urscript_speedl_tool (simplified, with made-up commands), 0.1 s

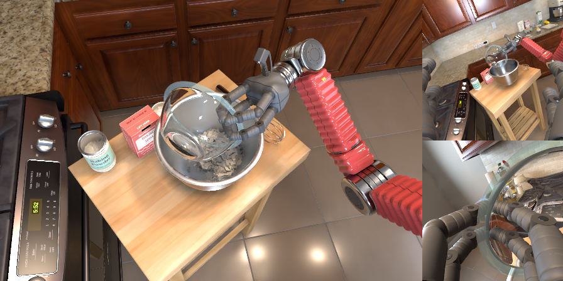R 44 522 333, -69 1 -72, -66 41 63, 0, tips 19 -8 144, 18 6 145, -18 3 144, -18 -10 146. L 89 313 -285, -8 7 99, 93 37 5, 126, tips 18 74 147, 18 -74 147, -18 -74 147, -18 74 147. Camera 1738, 2 87 50, 100 -2 0

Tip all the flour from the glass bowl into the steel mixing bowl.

right: speedl(in_tool([-0.026, -0.026, 0.132, -0.17, -0.73, -0.17]), a=5)
right: rq_move(255)
right: set_thumb([0.000, 0.000, 0.000])
right: set_index([0.000, 0.000, 0.000])
right: set_middle([0.000, 0.000, 0.000])
right: set_ring([0.000, 0.000, 0.000])
left: speedl(in_tool([0.000, 0.000, 0.000, 0.00, 0.00, 0.00]), a=5)
left: rq_move(0)
left: set_thumb([0.000, 0.000, 0.000])
left: set_index([0.000, 0.000, 0.000])
left: set_middle([0.000, 0.000, 0.000])
left: set_ring([0.000, 0.000, 0.000])
